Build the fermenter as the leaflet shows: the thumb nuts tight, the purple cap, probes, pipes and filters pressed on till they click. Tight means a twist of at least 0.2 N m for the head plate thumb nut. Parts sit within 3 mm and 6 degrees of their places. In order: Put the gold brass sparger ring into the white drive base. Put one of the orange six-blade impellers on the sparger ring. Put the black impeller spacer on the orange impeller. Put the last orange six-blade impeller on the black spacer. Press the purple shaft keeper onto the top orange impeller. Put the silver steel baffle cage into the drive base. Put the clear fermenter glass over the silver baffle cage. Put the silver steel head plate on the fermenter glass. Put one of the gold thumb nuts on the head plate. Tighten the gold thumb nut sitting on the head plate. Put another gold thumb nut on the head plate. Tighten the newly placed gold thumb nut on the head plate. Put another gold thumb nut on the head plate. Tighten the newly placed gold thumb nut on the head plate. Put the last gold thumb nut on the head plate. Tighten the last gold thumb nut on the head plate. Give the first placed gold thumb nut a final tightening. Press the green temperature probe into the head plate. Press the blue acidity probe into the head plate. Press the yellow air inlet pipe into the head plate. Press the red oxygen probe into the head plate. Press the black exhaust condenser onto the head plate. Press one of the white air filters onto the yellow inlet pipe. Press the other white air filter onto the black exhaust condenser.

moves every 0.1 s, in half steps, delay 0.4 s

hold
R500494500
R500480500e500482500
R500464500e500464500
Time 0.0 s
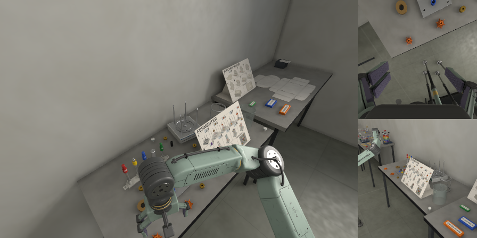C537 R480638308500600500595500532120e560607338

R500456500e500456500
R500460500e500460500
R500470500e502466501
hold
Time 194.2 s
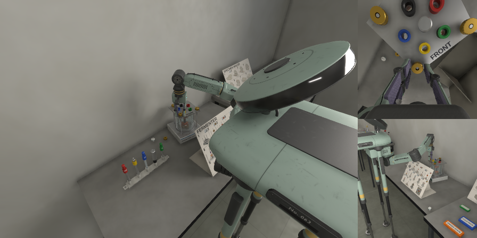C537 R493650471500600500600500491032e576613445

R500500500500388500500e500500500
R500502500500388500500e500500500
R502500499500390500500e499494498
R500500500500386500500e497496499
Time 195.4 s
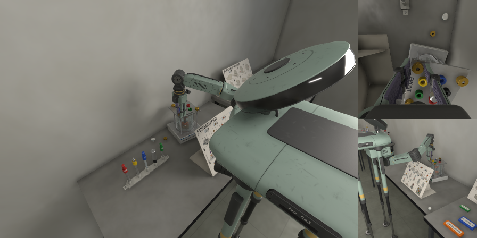C537 R493650471500600500426500567032e576613445

R500500500500386500500e500500500
R500500500500388500500e500500500
R500500500500386500500e498508504
R500500500500396500500
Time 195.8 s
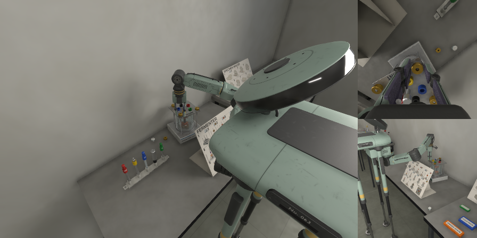C537 R493650471500600500400500491032e576613445

R500500500500432500500
R500500500
hold
hold
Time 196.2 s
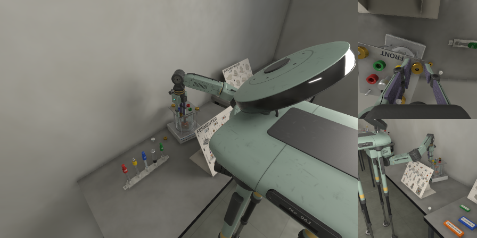C537 R493650471500600500439500421032e576614445

R500500500500546500479e503482493
R500500500500592500500
R500500500500612500500e506466487
R500500500500612500500
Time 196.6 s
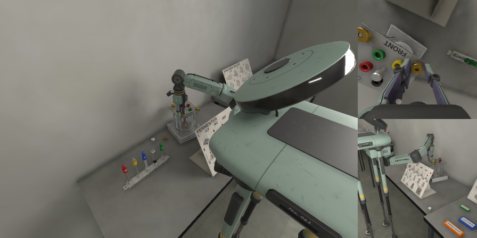C537 R493650471500600500455500410032e576617447

R502500499500612500500e505462482
R502500499500614500500
R502500499500614500500e502462482
R501500497500610500500e500484493
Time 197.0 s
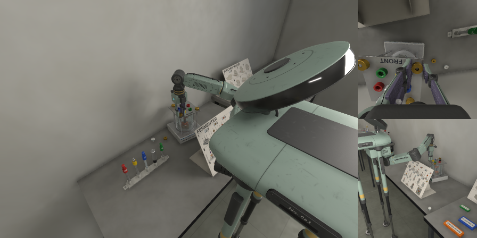C537 R493650472500600500411500454025e576612445

R501500497500612500500
R501500497500610500500e499506503
R501500497500612500500
R501500497500610500500e501508504
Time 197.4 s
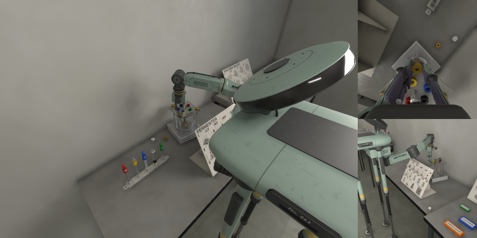C537 R493650472500600500406500535024e577605441

R501500497500612500500
R499500498500614500500e499506503
R499500498500614500500
R499500498501614502500e502500499
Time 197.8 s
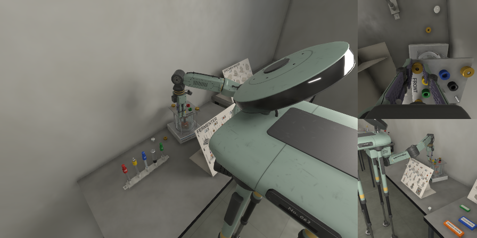C537 R493650472500600501462500592024e577604441

R499500498501612502500
R499500498500610500500e501504502
R499500498500614500500e499506503
R499500498500612500500e502508503
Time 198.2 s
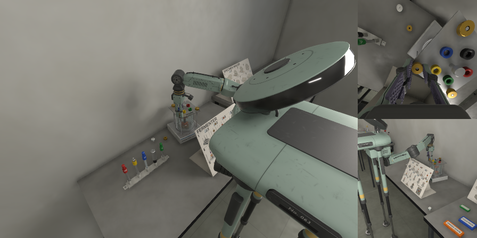C537 R493650472501600500543499590024e577604441

R499500498501612502500e503502501
R499500498501612502500
R500500500500614500500e500500500
R500500500500614500500
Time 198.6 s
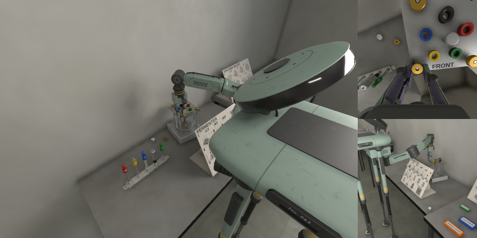C537 R493650472501600500596499529024e577604441

R500500500500612500500e501506502
R500500500500612500500
R500500500501610502500
R500500500501598502510e503496498
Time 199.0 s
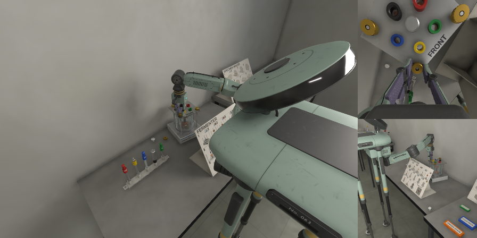C537 R493650471501600500586500449024e577604441

R500500500500522500508
R500500500500438500500
R500500500500396500500
R500500500500390500500e498536516
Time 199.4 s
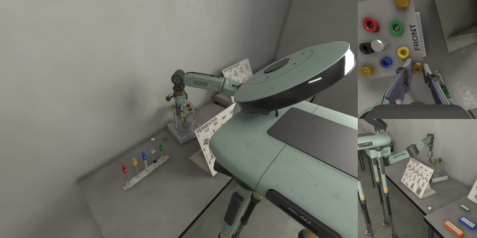C537 R493650471500600500523500403024e577602440

R500502500500388500500
R500500500500386500500e497522509
R500500500500386500500e500500500
R500500500502390499500e498502501
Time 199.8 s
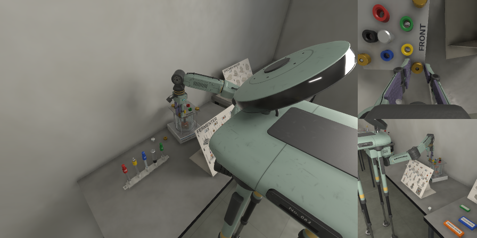C537 R493650471500600500561500421032e577609443

R500500500500388500500e500500500
R500502500499386498500e497496499
R502500499500388500500e500502500
R499500498500386500500e502500499
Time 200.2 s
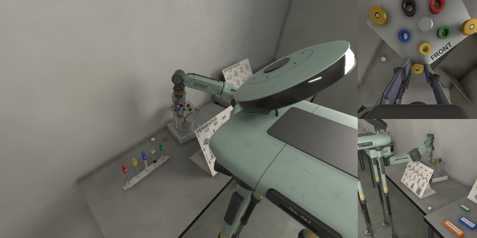C537 R493650472500600500600500491032e577613445

R500500500500388500500e497502502
R500500500500388500500e500498500
R500500500500388500500e500498500
R500500500500388500500e498502501
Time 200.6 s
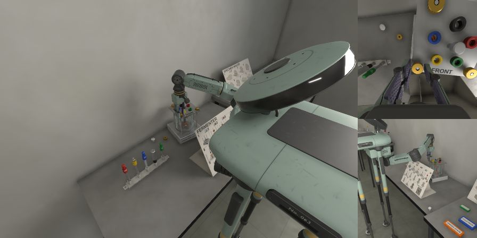C537 R493650471500600500573500568032e576613445

R500500500500388500500e499496498
R500500500500388500500e498502501
R500500500500386500500e501494497
R500500500500386500500e500500500
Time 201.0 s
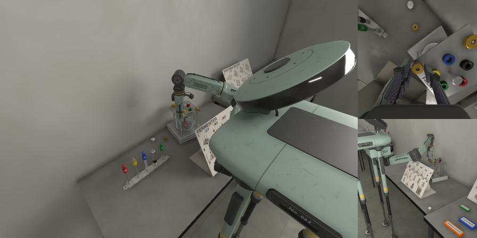C537 R493650471500600500500500600032e577613445

R501500502500386500500e499506503
R500500500500388500500e500498500
R500500500500386500500e500502500
R500500500500388500500e501494497
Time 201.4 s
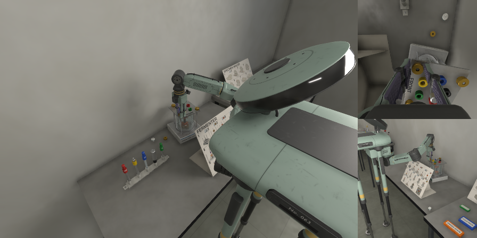C537 R493651471500600500426500567032e576613445

R500500500500390500500e500500500
R500500500500386500500e499514506
R500500500500386500500e496518508
R500500500500396500500e500498500
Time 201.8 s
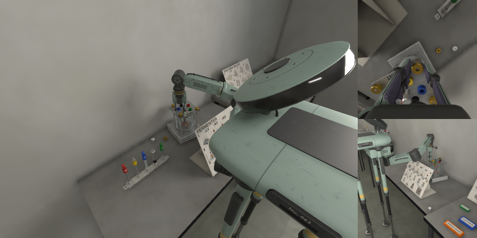C537 R493650471500600500400500491032e576613445

R500500500500436500500
R500500500500476500500
hold
hold
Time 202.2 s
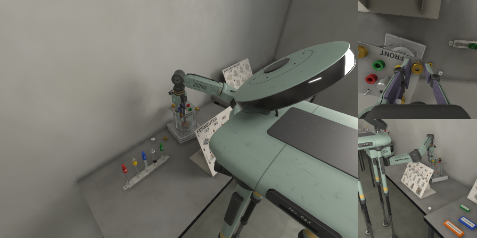C537 R493651472500600500439500421032e576615446

R500498500500546500479e503480491
R500500500500592500500
R502500499500612500500e506464484
R500500500500614500500
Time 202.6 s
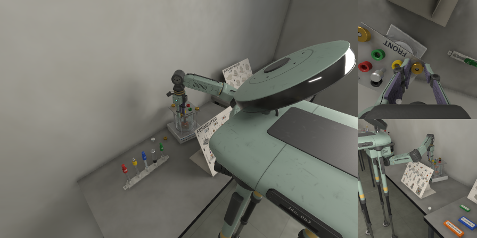C537 R493651471500600500456500410032e576614446

R500500500502614499500e501460483
R500500500502612499500e502478489
R500500500500610500500
R500500500500612500500e501494497
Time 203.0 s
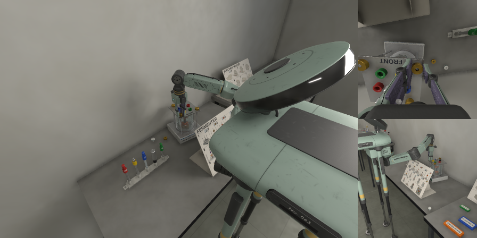C537 R493651471500600500411500454025e577609444

R500500500500614500500e501504502
R502500499500610500500
R502500499500614500500e501504502
R502500499500612500500
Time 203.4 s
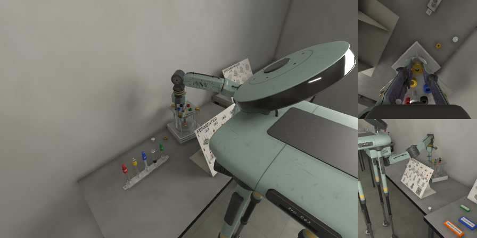C537 R493651471500600500406500535024e577604441

R502500499500610500500e501506502
R502500499500612500500
R502500499500612500500e503502501
R501500497500612500500
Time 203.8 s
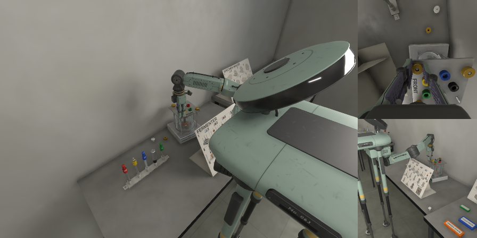C537 R493651472500600500462500593024e577604441

R501500497500612500500e501504502
R501500497500612500500
R501500497500612500500e501506502
R501500497500614500500
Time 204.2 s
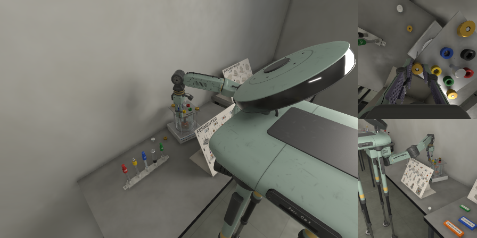C537 R493651472500600500543500590024e577604441

R501500497500614500500e499506503
R501500497500612500500
R501500497500612500500e498502501
R499500498500612500500e498500501
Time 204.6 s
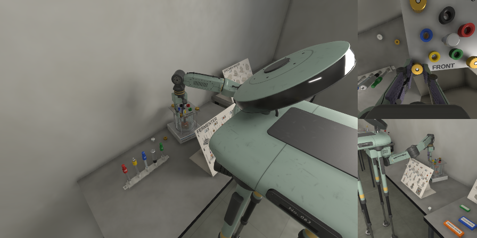C537 R493651472500600500595500530024e577604441

R499500498500614500500e499504503
R499500498500612500500e498500501
R499500498500610500500
R499500498500598500510
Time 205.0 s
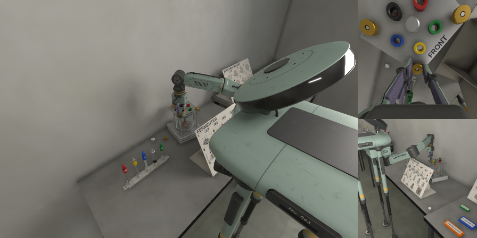C537 R494651472500600500587500450024e577604441

R499500498500522500508
R500500500500438500500e499518510
R498500501500396500500
R500500500500388500500e498534516
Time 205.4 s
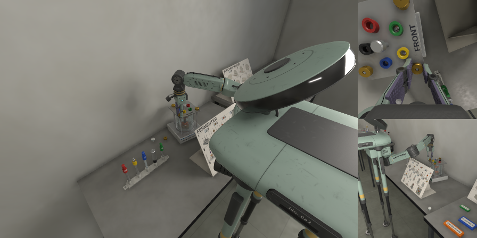C537 R494651472500600500523500403024e577603441

R500500500500388500500
R501500502500388500500
R500500500500386500500e494530513
R500502500502390499500e498500501
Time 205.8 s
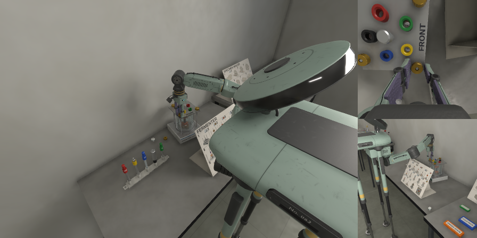C537 R493651471500600500561500421032e577606442

R500500500502386499500e499494498
R500500500499388498500e495504503
R500500500499386498500e498500501
R500500500500386500500e501506502
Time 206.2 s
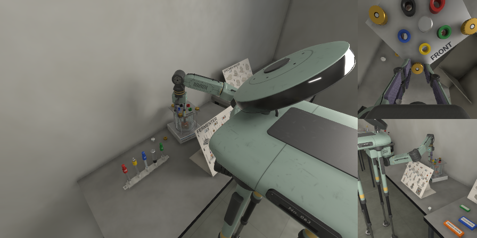C537 R493651471500600500600500492032e577613445

R502500499500386500500e502494496
R500500500500388500500e502500499
R500500500500388500500e499506503
R498500501500388500500e500498500
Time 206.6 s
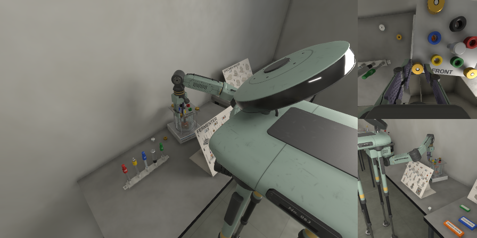C537 R493651472501600500574499568032e576613445

R500500500500390500500e498500501
R500500500500390500500e501492497
R500502500500388500500e502500499
R500500500500388500500e499496498
